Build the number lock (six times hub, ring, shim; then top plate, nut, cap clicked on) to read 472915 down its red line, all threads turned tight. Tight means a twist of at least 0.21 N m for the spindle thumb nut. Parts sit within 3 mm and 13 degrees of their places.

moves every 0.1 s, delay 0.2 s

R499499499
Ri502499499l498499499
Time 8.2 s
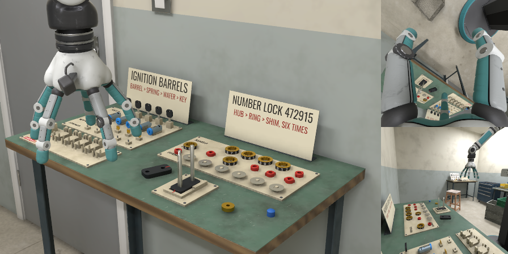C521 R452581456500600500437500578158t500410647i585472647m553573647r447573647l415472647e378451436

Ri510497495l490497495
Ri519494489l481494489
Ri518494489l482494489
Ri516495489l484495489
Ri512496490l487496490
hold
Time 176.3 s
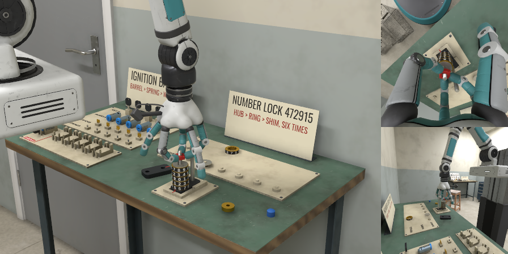C521 R490628534500600500567500574018t500483633i594470643m510514632r491514633l407470643e464470512

R500501499t500503498m497497498r501497497
hold
hold
Rt500503499r501498499
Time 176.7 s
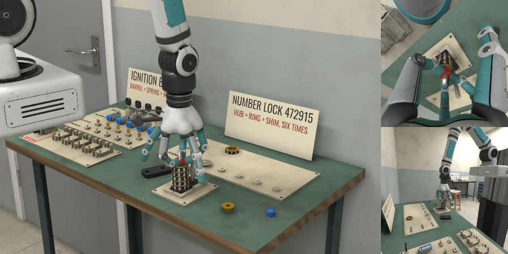C521 R490630534500600500567500574014t500485631i594470643m509512631r492513632l407470643e465471512

Rt500501500r501499500
R500498498m500499500r501500500
Rt500501499m499498499r501500499
Rm500500499r500501499
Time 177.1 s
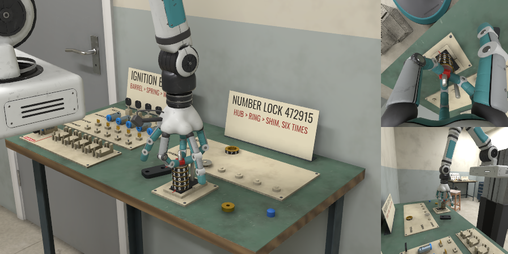C521 R490630534500600500567500574017t500483632i594470643m509514632r491513632l407470643e465471512

R500498499t500499499m500500499r499501499
R500497499m500500499
R499495499t500497499m502502499r498503500
R499491498t500494499i507498496m504504499r496505500l493498496
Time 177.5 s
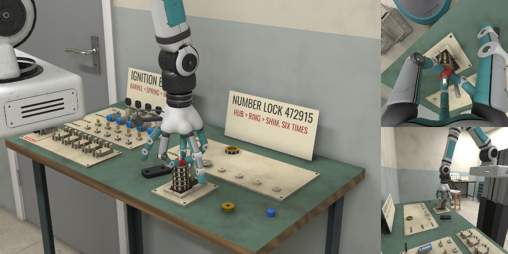C521 R490630534500600500567500574019t500482632i594470643m510514632r490514631l407470643e465471512

R500485498t500493500i512496492m504505500r496505501l489496493
R500476499t500496501i514495490l488496492
R501471501500501500500i512496491r498502501l490497493
R504474508t500497501i508497493m503504501r497504501l492498495
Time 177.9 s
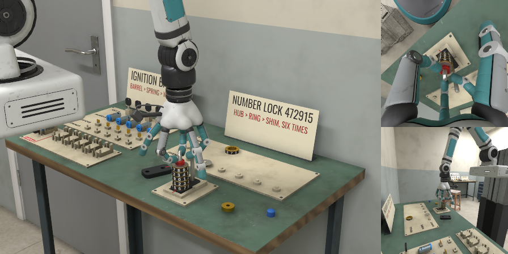C521 R490625534500600500567500574030t500476632i601467638m513518631r487518632l400467639e461466509

R509482516500501500500t500493501i505498495m504506501r495507501l494498496
R515491526500502500500t500493500i503499497l495498496
R520497534500502500500l497499497
R524499543500502500500
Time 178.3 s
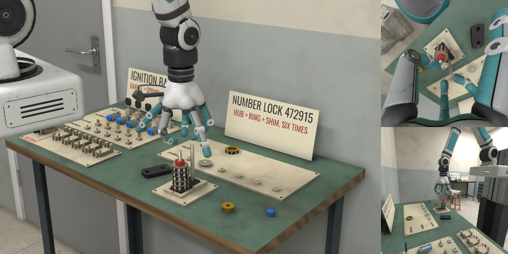C521 R492616538500600500568500573038t500473633i610464631m516522632r484521633l390464632e457462507

R527499548500503500500i501500500m501501500l497499497
R528499551501503500500
R528500551501503500500
R528505550501503500500
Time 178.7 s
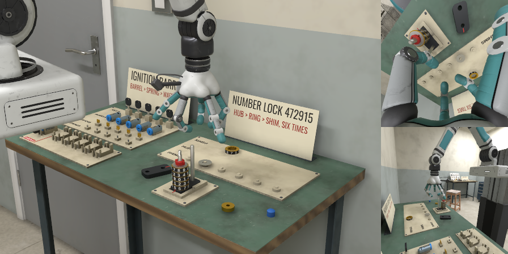C521 R502615556500600499571501570047t500468632i613463629m518525633r481525633l390464632e460469515

R527512548501503499500
R523522542501503499500
R519530534
R514537524501501500500
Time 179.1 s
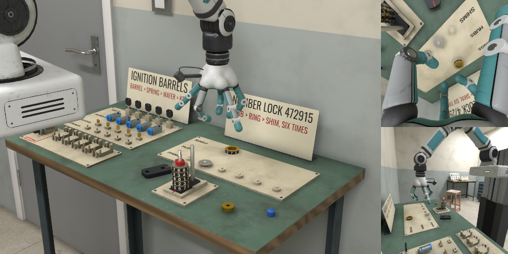C521 R515619582500600500575500567047t500468632i613463629m519526633r481526633l388464630e467488528

R509539515501501500500
R505536507
R502529503
R500519500
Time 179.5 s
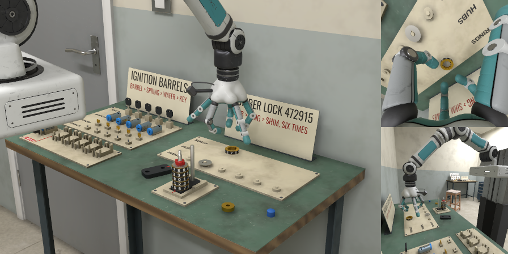C521 R521635592499600499576501565047t500468632i613464629m519526633r481526633l388464630e471507534

R500510499
R500504498
hold
hold
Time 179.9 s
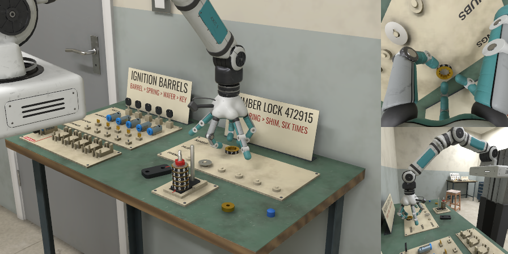C521 R521643592500600500576500565047t500468632i613464629m519526633r481526633l388464630e472511535

hold
hold
R504500499
R508503500
R508507500
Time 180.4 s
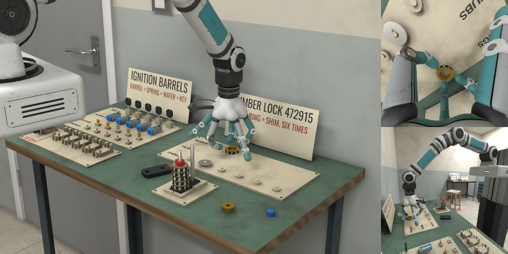C521 R521643592500600500576500565047t500468632i613464629m519526633r481526633l388464630e472512535

R505510499
R503509498
R501506498
R500503498
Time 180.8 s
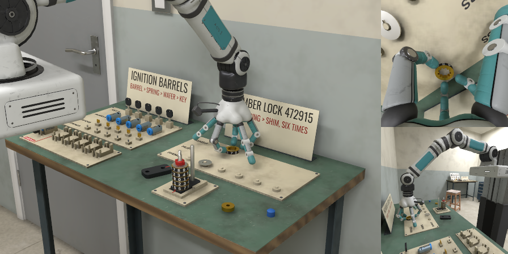C521 R524646593500600500576500565047t500468632i613464629m519526633r481526633l388464630e473516535

hold
hold
Rt500501500m499499500r501499500l499500499
Rt500504500m497496500r503496500
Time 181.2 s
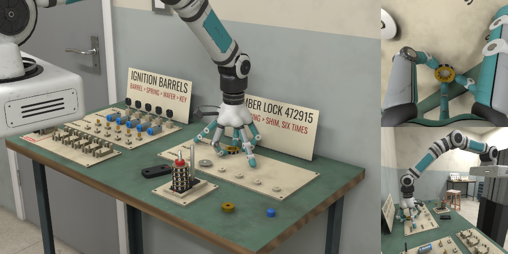C521 R525648593500600500576500565047t500468632i613464629m519525632r482525632l388464630e473518535

Rt500508500m495493500r505493500
Rt500510501m494492501r506492501
Rt500505501m497497501r503497501
Rt500501500m499500500r500501500
Rt500503497i499500501m498497497r501498497l499500499
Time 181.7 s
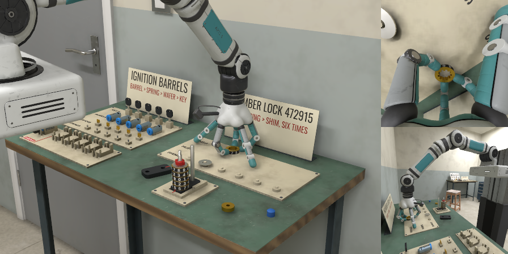C521 R525648593500600501576500565034t500475633i613464629m515521633r486520633l389464631e473518535

Rt500505496i496501504m496495496r503496496l502501502
R499501498t500507496i493502506m496494496r504494496l505502504
R499497498i493502506l507502506
R499494498t500507496i494502505l508502506
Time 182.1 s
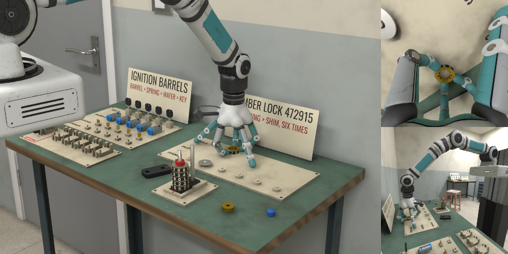C521 R525648593500600500576500565034t500475632i610464632m515521632r486520632l391465632e473518535

R499491499i494502505
R499489499i494502505l506502504
R500486499i494502504l506502504
R500482498i497501502l506502504
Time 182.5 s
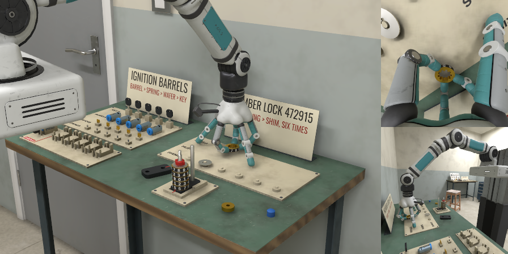C521 R524646593500600500576500565034t500475632i604466637m515521632r486519632l398467638e473516535

R499471497i498501501l506502504
R498460495500498500500i497501502
R495453491500495500500
R492453486499492500500i496501502m497494497
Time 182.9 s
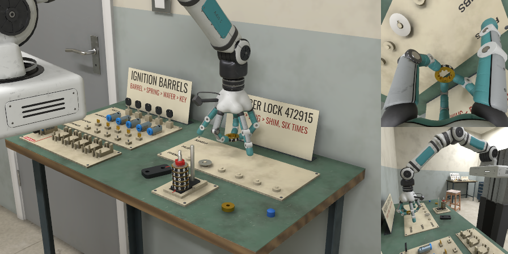C521 R524636592500600500576500566034t500475632i599468640m515521632r486519632l404469642e472509533

R488460479499487500500
R484470473500484500500
R483483470500482500500i497501501
R483493470500482501500i496501502
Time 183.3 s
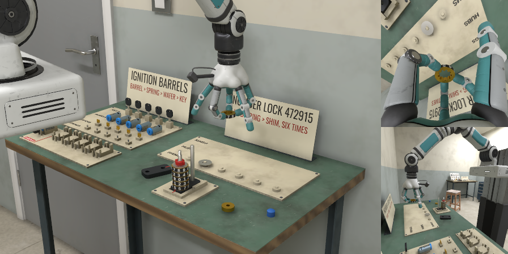C521 R520618585501600500564500577034t500475632i595469643m515521632r486519632l406469643e468491528

R482498471499482501500
R482499471499482500500i496501502r504496498
R483499470500482500500
R483499469500482500500
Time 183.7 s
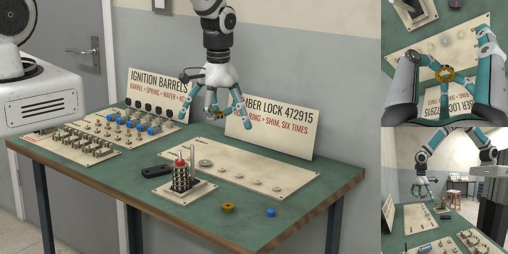C521 R512615573500600500541500591034t500475632i591470644m515520632r486519632l406469643e464479522

R483499470500482500500
R482499471500482500500
R482499470499482500500
R483499470499482501500
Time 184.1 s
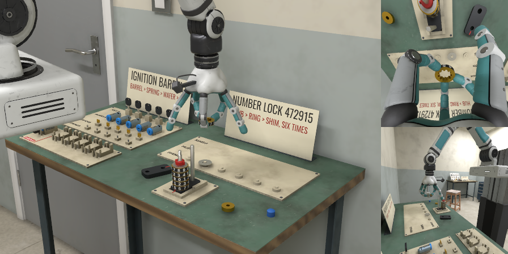C521 R505615560501600501514499599034t500475632i589471645m515520632r486520632l406469643e462472517

R483499470500482501500
R483499470500482500500
R483499471500483500500
R484499473499484500500
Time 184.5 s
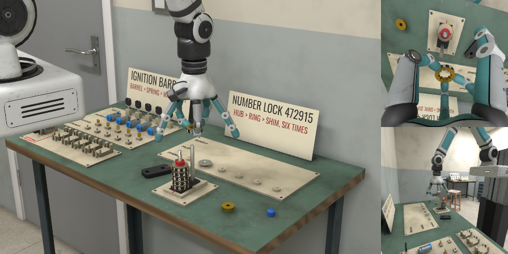C521 R496615546500600500483500599034t500475632i589471645m515520632r486520632l406469643e458464510

R486499476499486500500
R489499481500489500500
R493499487500492500500
R496499492500495500500
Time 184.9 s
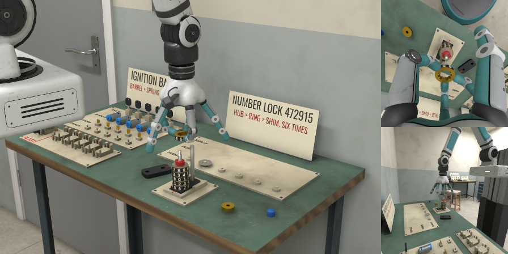C521 R491615537500600500464500593034t500475632i589471645m515520632r486520632l406469643e457462507

hold
hold
hold
R499499498
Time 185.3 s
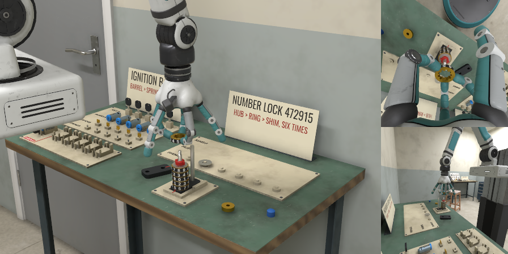C521 R489615534500600500458500591034t500475632i589471645m515520632r486520632l406469643e456460505

hold
hold
hold
R501506499
R501513499
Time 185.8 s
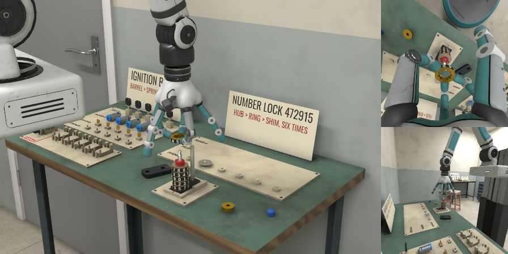C521 R489615534500600500459500591034t500475632i589471645m515520632r486520632l406469643e456460505

R501521499500499500500
R500526499
R500523499r503495497
R499516499
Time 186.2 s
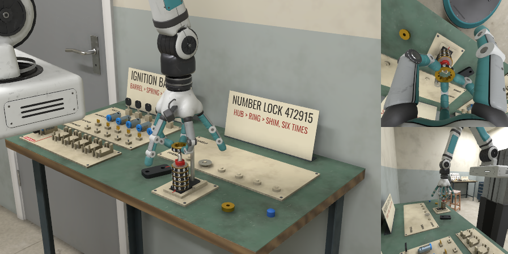C521 R490624534500600500458500591034t500475632i589471645m515520632r486520632l406469643e461466510

R499510498
R500507498
R500504499
R500501499
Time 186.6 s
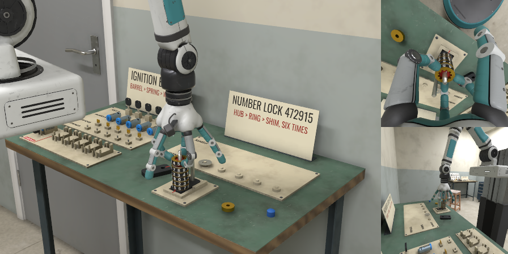C521 R489629534500600500458501591034t500475632i589471645m515520632r486520632l406469643e464470512

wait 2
Rt500504498m498497498r502497498
R500498499t500501500m500499500r500499500
Rt500499500m500501500r500501500
R500498499m501501500r499501500
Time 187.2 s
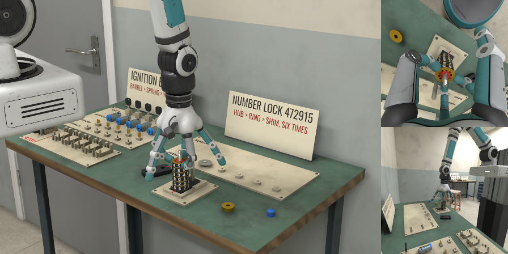C521 R489630534500600500458500591034t500475632i589471645m515521632r486520632l406469643e465471513

R500497499t500499499
R500496499t500499499m501501499r499501499
R500492498t500495500i502500499m503504500r497504500l499500499
R499486498i512496493r497505500l490497494
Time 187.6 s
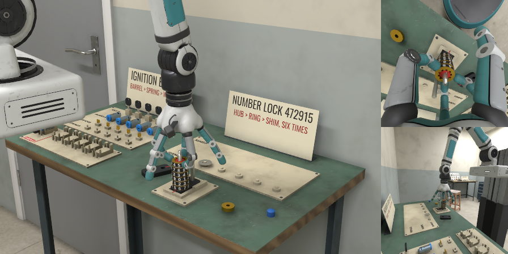C521 R490629534500600500458500591037t500473632i589471645m516522633r485521632l406469643e464470512

R499478499i518494489m502503500l489496493
R500473500500501500500t500501500i518494488m499499500r500501500l489496492
R501474503500506500500i512496491r500499500
R503479508500512500500i508498494l494498495
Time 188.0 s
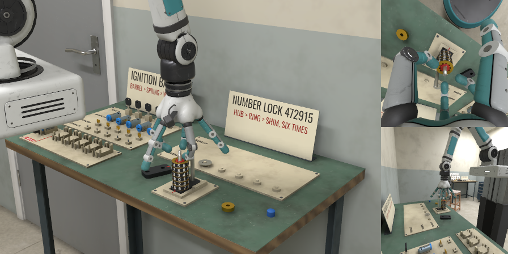C521 R490621534501600500458500591046t500469633i604466636m519525632r482525632l396466637e459464508

R506487515500519501500l493498494
R508495521501525501500i503499497
R509500526501532500500l496499496
R510500530500538500500i502499498
